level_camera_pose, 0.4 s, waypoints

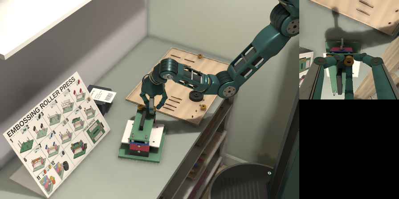R 27 1169 1321, 1 100 -1, 79 -1 -61, 29, tips 0 -23 152, 20 11 152, -20 11 152. Base. Camera 1303, 1 65 76, 100 -1 0
R507792580501600499579499439029t500500500i500500500m500500500 B500500500

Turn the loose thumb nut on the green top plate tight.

R507792580500600500600500491019t500506498i495497498m505497498
